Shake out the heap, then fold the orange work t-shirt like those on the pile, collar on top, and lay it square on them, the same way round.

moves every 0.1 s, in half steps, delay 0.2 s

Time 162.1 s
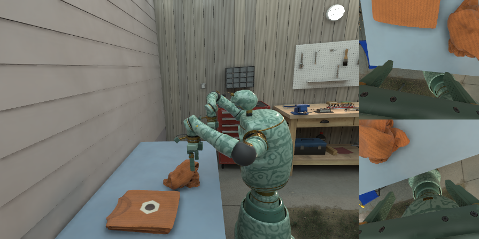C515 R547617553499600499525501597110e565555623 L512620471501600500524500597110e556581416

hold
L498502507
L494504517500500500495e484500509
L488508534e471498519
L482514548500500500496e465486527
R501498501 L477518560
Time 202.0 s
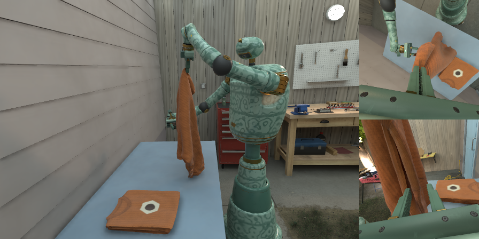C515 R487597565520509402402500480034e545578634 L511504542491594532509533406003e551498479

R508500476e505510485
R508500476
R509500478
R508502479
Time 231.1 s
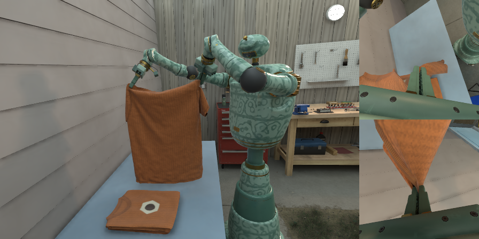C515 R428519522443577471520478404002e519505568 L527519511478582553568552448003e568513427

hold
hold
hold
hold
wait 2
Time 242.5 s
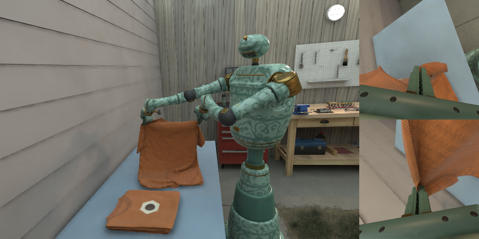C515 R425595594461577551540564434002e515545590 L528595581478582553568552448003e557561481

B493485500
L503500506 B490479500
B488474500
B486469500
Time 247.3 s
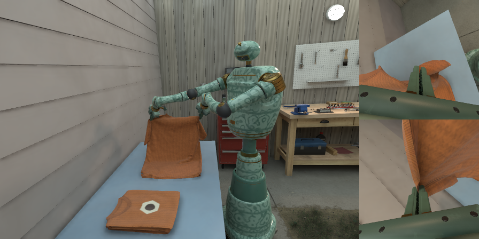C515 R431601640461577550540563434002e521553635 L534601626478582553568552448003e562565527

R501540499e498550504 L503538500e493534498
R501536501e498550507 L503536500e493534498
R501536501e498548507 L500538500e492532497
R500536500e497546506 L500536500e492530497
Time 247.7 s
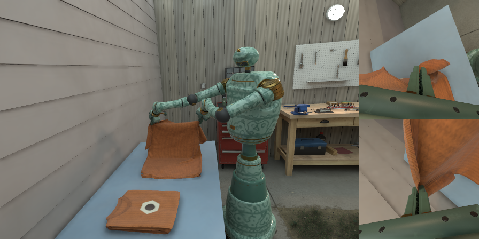C515 R431610640461577551540564434002e521562636 L534610627478582553568552448003e560571526

R501534499e497546506 L503534500e490532498
R501534499e497548508 L503534500e490532498
R501536499e497550508 L500534500e489530497
R501532501e497552508 L500532500e487528498
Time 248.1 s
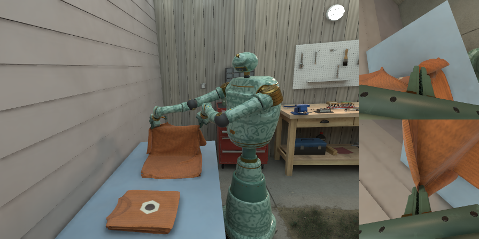C515 R431618640461577551540564434002e520572637 L534618627478582553568552448003e559578526

R501520501e497550508 L501524499e486522497
Re498528504 Le490508498
L503500500
hold
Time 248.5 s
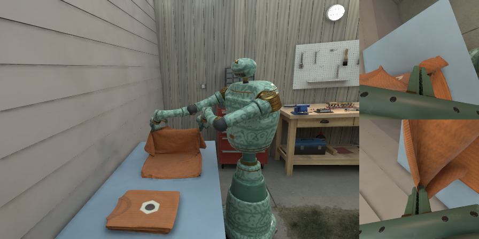C515 R431625640461577550540564434002e520584639 L534625627478582553568552448003e556584525

hold
hold
hold
hold
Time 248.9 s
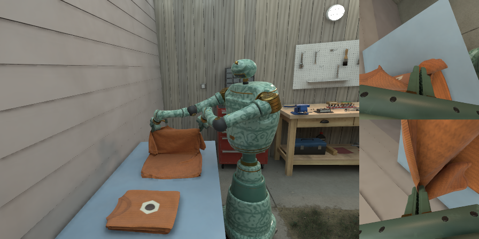C515 R431625640461577551540564434002e520584639 L535625627478582553568552448003e556584525

hold
hold
R500502500 L501502501504500499500
R501502501 L503502503509498497500
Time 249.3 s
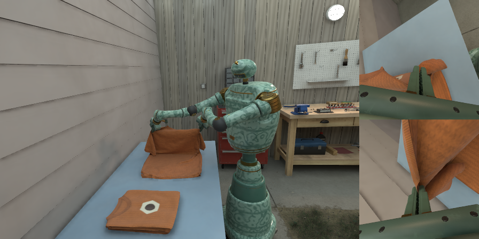C515 R431625640461577551540564434002e520584639 L534625627478582553568552448003e556584525

R500504503 L504504504513498496500
R500506506 L505506506514498495500
R500506506 L505508506519496493500
R501508507 L505508506523496492500
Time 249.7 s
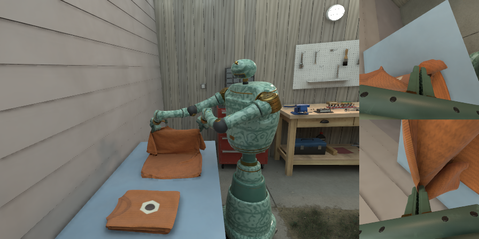C515 R431626640461577551540564434002e520585639 L535626627479579558569554452003e557588523

R501508507 L507508507526498492500
R500508506 L507508507524498494500
R500508506 L505508509523496492500
R500508506 L505508509523496492500
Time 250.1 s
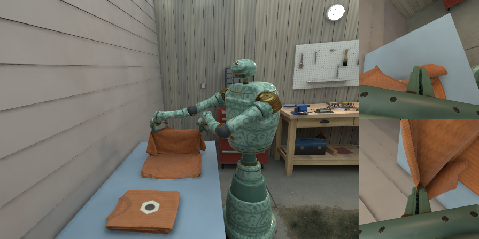C515 R431628642461577551540564434002e520585640 L536628629482570569573556462003e561594520

R500506508 L505506506521498494500
R500506506 L506504503519498493500
R500504503 L504504504514498495500
R500502503 L503504503509498497500
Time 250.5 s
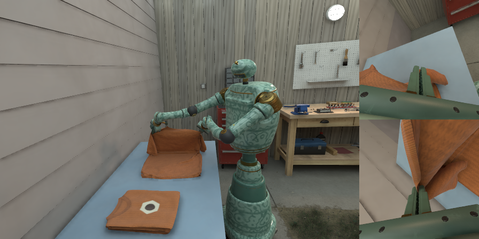C515 R431630643461577551540564434002e520585640 L536629630484559579577558473003e565601517

L503502500504498499500
hold
L500498500
hold
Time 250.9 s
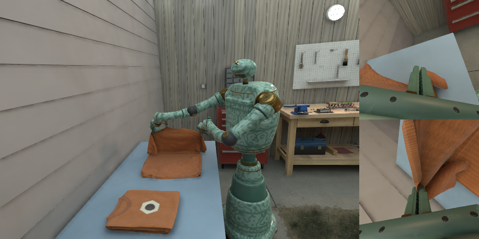C515 R431631644461577551540564434002e520585641 L537630631484553583579558478003e568604516

hold
hold
hold
hold
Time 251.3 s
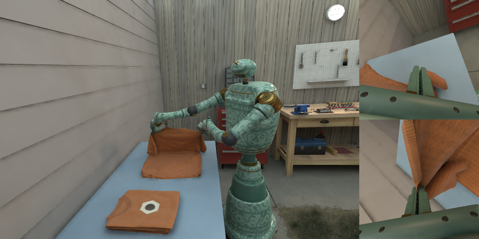C515 R431631644461577551540564434002e520585641 L537630631484553583579558478003e568604516

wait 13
B499499500
B497494500
B494487500
B491480501
B488473501
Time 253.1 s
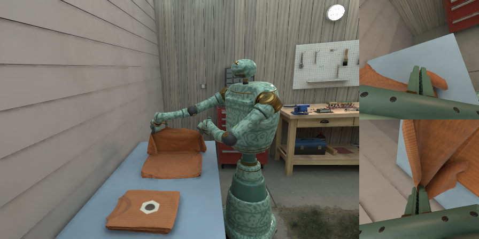C515 R431630645461577551540564434002e521585643 L537630632484553583579558478003e568604519

B486468501
B484465501
B483463501
B482462501
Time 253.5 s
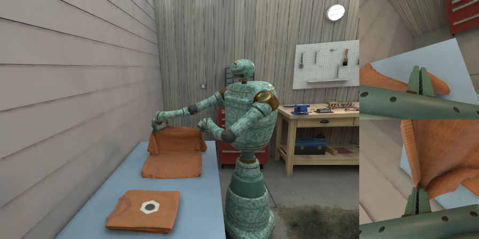C515 R432631656461577551540564434002e522585654 L538630644484553583579558478003e569604529

B483463501
B484466501
B487471501
R500498497501500501500 B489477501
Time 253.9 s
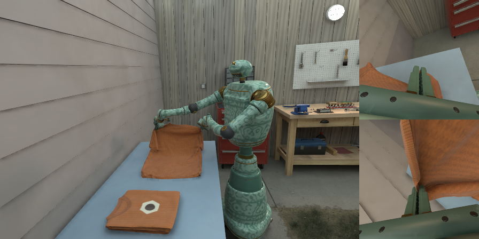C515 R435631676461577550541564434002e524585675 L541630664483553583579558479003e572604551

R500498497 B492483500
B496490500
hold
hold
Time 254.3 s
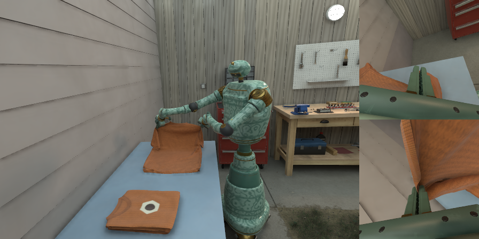C515 R436631686460577550540564435002e525586684 L542630674483553583579558479003e574604559

hold
hold
hold
hold
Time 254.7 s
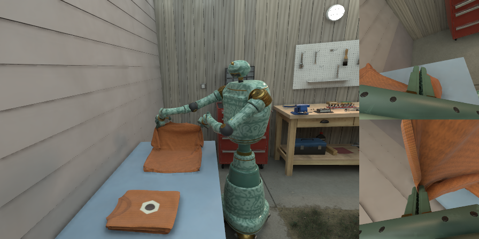C515 R435631686460577551540564435002e525586684 L541630674483553583579558479003e574604559

hold
hold
hold
hold
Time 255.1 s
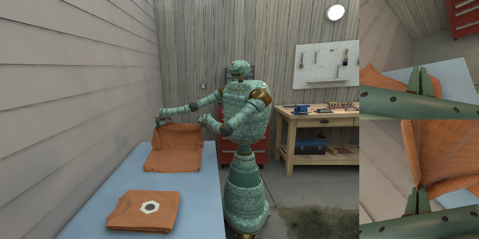C515 R436631686460577551540564435002e525586684 L542630674483553583579558479003e573604559

hold
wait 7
R500506500e500508500 L500506500e496502498
R500520500e499526501 L500518500e490512495
R500536500e498544504 L500532500e487526495
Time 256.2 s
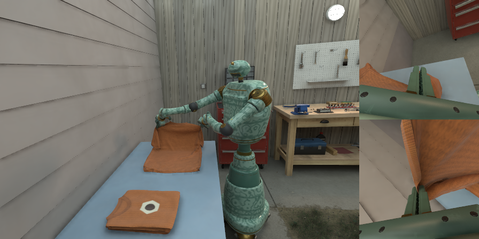C515 R436631686460577550540564435002e525586684 L542631674483553583579558479003e573604559

R500546500e498552504 L501544499e487536495
R500552500e497554503 L501550499e490540495
R501546501e496552504 L501544499e492540497
R500538500500500500500e496548507 L500538500e490538498
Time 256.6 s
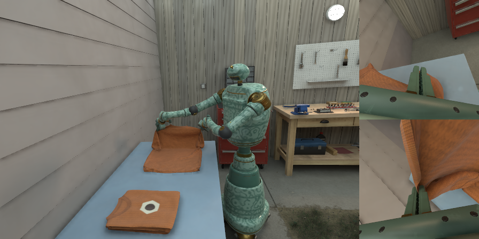C515 R436641686461577551540564435002e525597684 L542640674483553583579558479003e571611558

R501536499e496548507 L501538501e490540498
R501538499e496552507 L501538501e490540498
R500538500e496552507 L501536499e489542497
R501540501e496552507 L501538499e489544497
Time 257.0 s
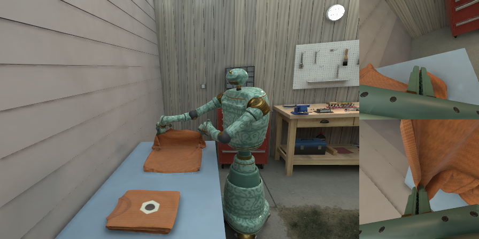C515 R436649686461577551540564434002e524605685 L541648674483553583579558479003e569618558

R501540501e497552508 L500540500e489542497
R500534500e494550508 L501536501e489540497
R501534499e494550508 L503536500e489542497
R501530499e495550510 L501532499e486538497
